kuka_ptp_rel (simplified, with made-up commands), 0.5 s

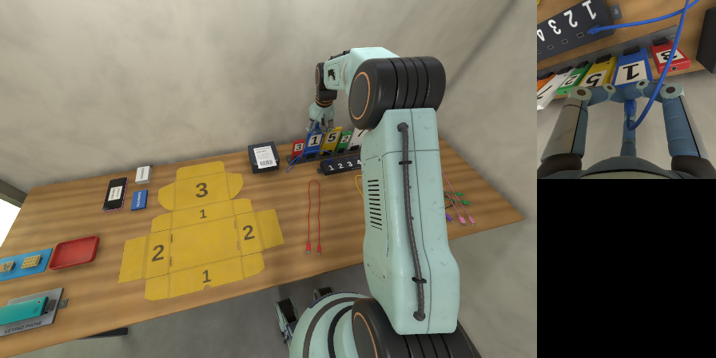R joints 12 42 69 -4 52 -52, 621 -160 942, 13 -11 -99, 74 67 2, 2, tips 0 -6 131, 9 -2 131, -6 10 131. Torso joints 270. Base. Camera 43 193 1509, 56 -14 -81, -24 -97 0

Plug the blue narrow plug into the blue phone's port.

PTP_REL {A1 -0.23, A2 0.07, A3 0.48, A4 -0.92, A5 -0.63, A6 2.27}
GRIP(7.7)
SET_middle({middle_x 1.1, middle_y 0.1, middle_z -0.1})
